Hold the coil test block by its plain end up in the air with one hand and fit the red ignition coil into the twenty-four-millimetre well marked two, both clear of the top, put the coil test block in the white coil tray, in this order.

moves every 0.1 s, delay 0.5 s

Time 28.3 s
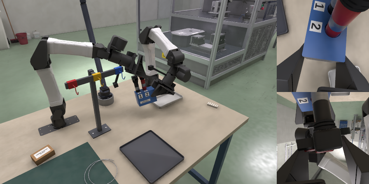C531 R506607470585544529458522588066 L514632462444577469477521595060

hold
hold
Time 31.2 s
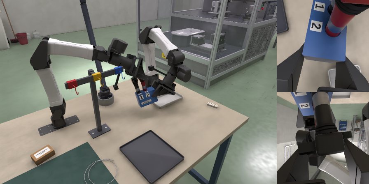C531 R507607469585542530458523588066 L516633463446578470477521595060

R476456511501494492500 L488468496488515501500
R484446492502501488500 L490469497487518497500
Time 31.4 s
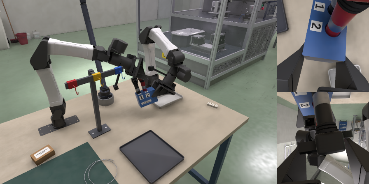C531 R507607469586542530458523588075 L516634463446579470478521595060

R487443482503505486500 L491473501488522495500
R488448480503505488500 L492476504490525493500
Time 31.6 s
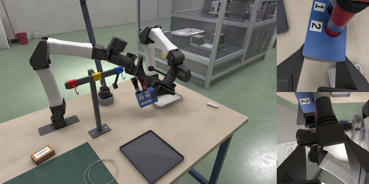C531 R505603470585542530458523588075 L516634463446579470479522595060

R490456479502506490500 L494478507491528492500
R492463481501506491500 L495479509493529491500
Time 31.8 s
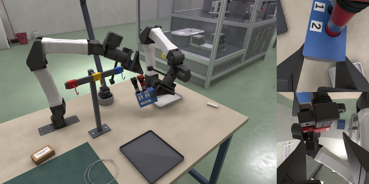C531 R499597474584540536453523585075 L516634464449582474489524596060

R493476487 L497481511496529492500
L499483514498530491500
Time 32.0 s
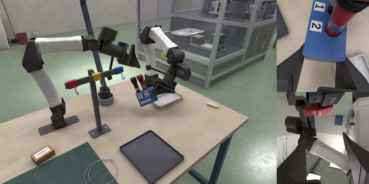C531 R497587472588532535457526586075 L517633465455586477506529596060

R498493496 L501484516501531491500
L503485518504531491500
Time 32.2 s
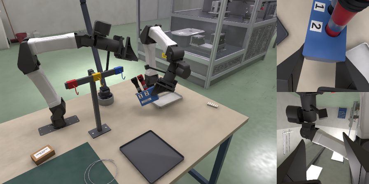C531 R495578468591525532461527588075 L519633467462591483529529591060

L506486520507531491500
L508487523510532490500
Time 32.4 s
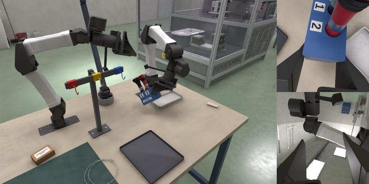C531 R494572466593521529466528590075 L522633469472595487551526582060

L510488526514533491500
L512490528518533491500
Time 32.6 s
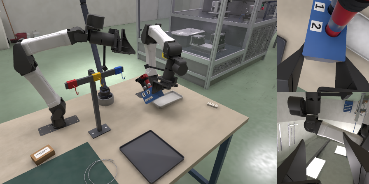C531 R493571465593520529466528590075 L525633471481598492570519569060

L514492530521533490500
L516493531523534488500
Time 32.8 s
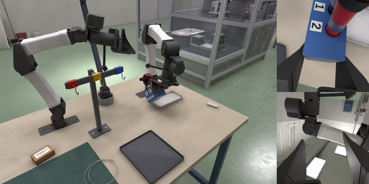C531 R493571465594520529466528590075 L528632473490599498585509552060

L516494534527533488500
L517494534529532488500
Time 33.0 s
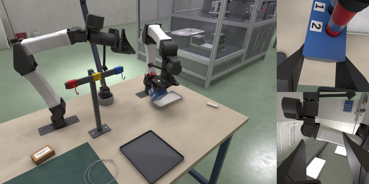C531 R493571465594520529466528590075 L532632475500600504595498533060

L518492533531532487500
L520489532532531486500
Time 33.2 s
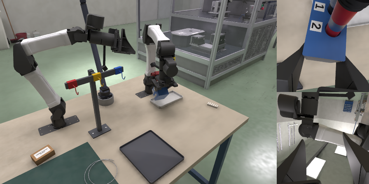C531 R493571465594520529466528590075 L534633476509599509599490512060

L522486529533532485500
L523483526533532484500
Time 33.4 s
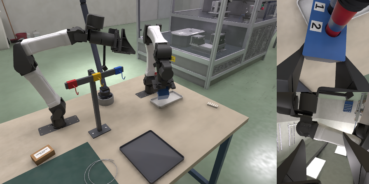C531 R493571465594520529466528590075 L537634478519597515598482490060

L524479522533531484500
L523476519532529483500
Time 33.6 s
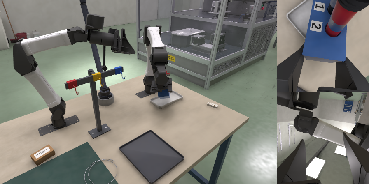C531 R493571465594520529466528590075 L539637481527593523593480469060

L523475518531527484500
L522475518531523484500
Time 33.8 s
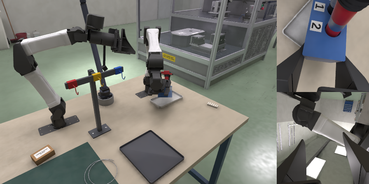C531 R493571465594520529466528590075 L540639484537588529585481451060

R498495496500501499500 L520476519529517485500
L519478518526513486500
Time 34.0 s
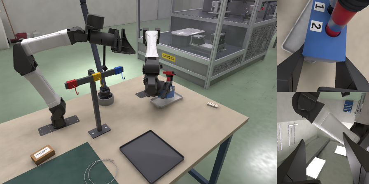C531 R493571465594520529466528590075 L541640486546583533574485435060

R498495497 L517481515521510487500
L517483511
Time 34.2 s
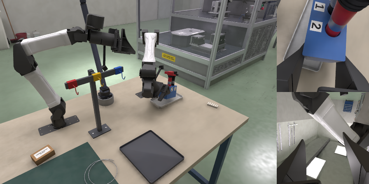C531 R493571465594520529466528590075 L543641487554577535563490423060

L517484508515509488500
L516482508
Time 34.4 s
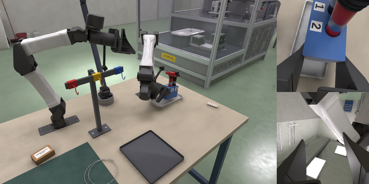C531 R493571465594520529466528590075 L544643489559571538556497417060

L515478508514508489500
L514478507512507490500
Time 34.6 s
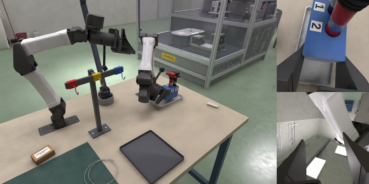C531 R493571465594520529466528590075 L544645491561568541554502416060

L512480504510507492500
L511483503508506493500
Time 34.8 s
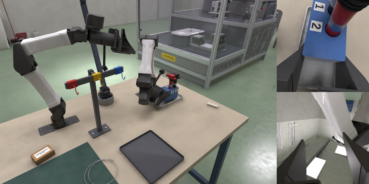C531 R493571465594520529466528590075 L544649492561568542555503416060

L509486502507505494500
L508489502506505494500
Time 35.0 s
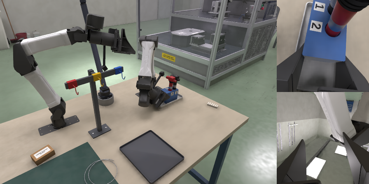C531 R493571465594520529466528590075 L544651492561567542554504416060

L508490501505505495500
hold
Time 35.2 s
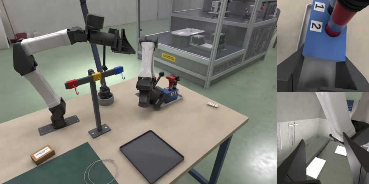C531 R493571465594520529466528590075 L545651492561567543554504416060

L508489501
hold
L508490501505505495515
L506493500504504497500
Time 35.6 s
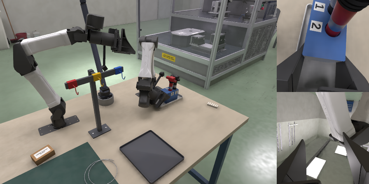C531 R493571465594520529466528590075 L545651492561566543554504416060

L503498499502502499500
L500503498500501500500
L498505497498500502500
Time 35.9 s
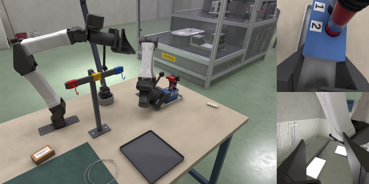C531 R493571465594520529466528590075 L545651493561566543554504416060

L493498494495499506500
L487490490492499511500
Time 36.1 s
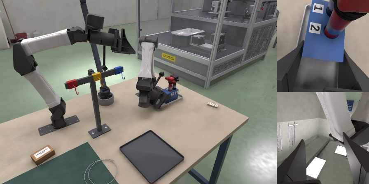C531 R493571465594520529466528590075 L545651492563565542553503415075

L483482486489499514500
L481479486488501516500
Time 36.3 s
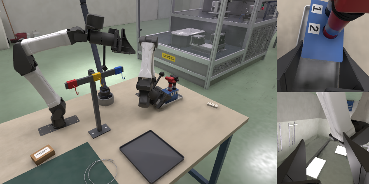C531 R493571465594520529466528590075 L545651492563566542553503415075

L480478487489501516500
L481478488489501516500
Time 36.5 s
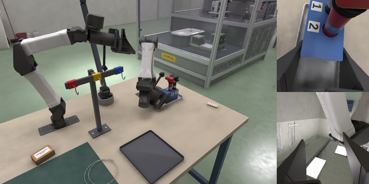C531 R493571465594520529466528590075 L544652492561568541554503416075

L484480490491500514500
L487483492492500512500
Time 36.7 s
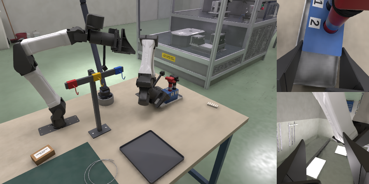C531 R493571465594520529466528590075 L541649489554576536554502416075

L492488495495500507500
hold
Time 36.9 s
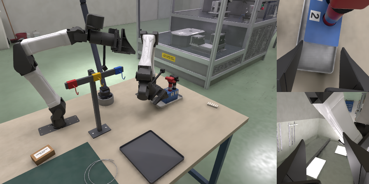C531 R493571465594520529466528590075 L538645487545584530554501416075

hold
hold
